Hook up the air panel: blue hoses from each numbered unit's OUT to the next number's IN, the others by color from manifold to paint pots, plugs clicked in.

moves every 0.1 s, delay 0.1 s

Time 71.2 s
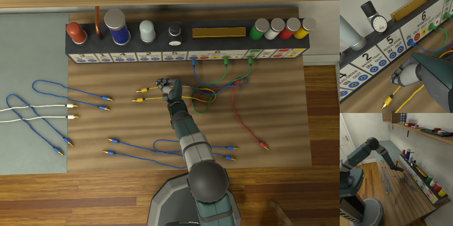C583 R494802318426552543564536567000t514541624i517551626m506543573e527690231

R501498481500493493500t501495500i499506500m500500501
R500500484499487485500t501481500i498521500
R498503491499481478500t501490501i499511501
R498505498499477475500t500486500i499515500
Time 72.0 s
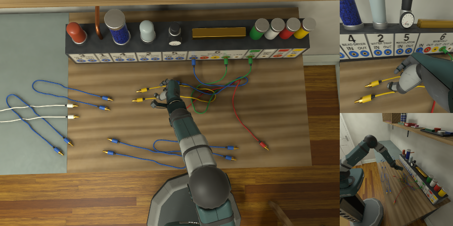C583 R494805311450586510537511592020t515522624i515572625m506543574e526687229

R497500502498476480500t500499500i500501500
R498486501499481485500t500501500
R499474501499487491500t500503500i500498500
R499471500499494495500t500508499i500493499m500500499
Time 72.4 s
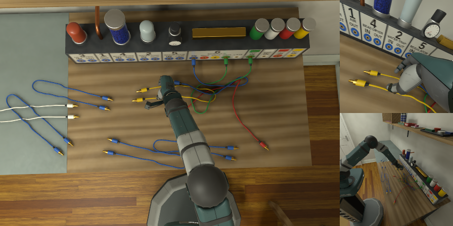C583 R494803311473596495509507599023t515520624i515573625m506543574e526685227

R500478500t500502500i500498500m499500500
R500488500500500500500t500499500i500501500m500500501
Rm500500501
hold
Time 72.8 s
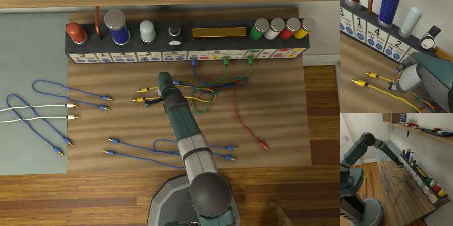C583 R494795311475597494506508600019t515523624i515571625m506543574e527681225

hold
R508505502503506504500t500505500i500495500
R518509505506513509500
R529515508509521515500
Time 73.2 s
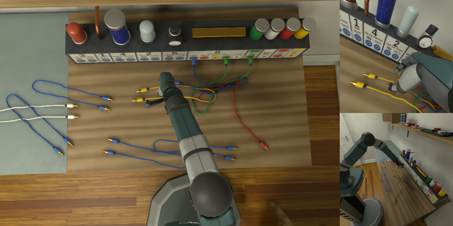C583 R497797312469595500514504599016t515525624i515569625m506543574e528682226

R536519510511526520500t500505499i500495499m500500499
R539522511513527523500t500499500i500499500m500501500
R539521510513525523500t501506499i501493499m500500499
R532518508511520520500t500498500i500501500m500500501
